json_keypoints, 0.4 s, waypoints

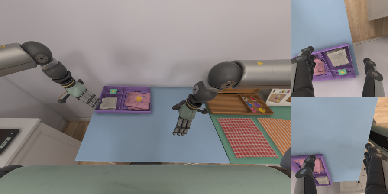R 358 -168 965, 0 18 -98, -100 2 0, 126, tips 0 -75 145, 23 74 147, 0 74 147, -23 73 146. L 477 353 970, 2 -11 -99, 37 92 -10, 126, tips 0 75 145, 23 -74 147, 0 -74 147, -23 -74 147. Base. Head 0 52. Camera 130 1 1450, 62 0 -79, 0 -100 0
{"right": {"points": [358.2, -188.9, 1082.7, 431.2, -169.6, 964.2, 285.2, -166.1, 964.9], "thumb": [0.0, -74.6, 145.2], "index": [23.0, 74.1, 146.9], "middle": [0.0, 74.0, 146.7], "ring": [-23.0, 73.3, 146.4]}, "left": {"points": [475.1, 366.8, 1088.7, 504.5, 420.6, 962.3, 450.4, 285.6, 976.7], "thumb": [0.0, 74.8, 145.1], "index": [23.0, -74.2, 146.7], "middle": [0.0, -73.7, 146.6], "ring": [-23.0, -73.6, 147.0]}, "base": [0.0, 0.0, 0.000], "head": [-0.002, 0.901]}

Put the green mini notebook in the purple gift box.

{"right": {"points": [357.5, -189.0, 1082.6, 431.1, -169.8, 964.6, 285.1, -166.2, 964.4], "thumb": [0.0, -75.7, 145.3], "index": [23.0, 74.0, 147.1], "middle": [0.0, 74.1, 146.8], "ring": [-23.0, 73.8, 146.2]}, "left": {"points": [404.5, 385.1, 1093.9, 439.4, 433.0, 966.5, 370.2, 305.5, 983.4], "thumb": [0.0, 75.3, 145.2], "index": [23.0, -73.7, 147.1], "middle": [0.0, -73.2, 146.7], "ring": [-23.0, -73.0, 146.5]}, "base": [-0.1, -0.3, 0.000]}
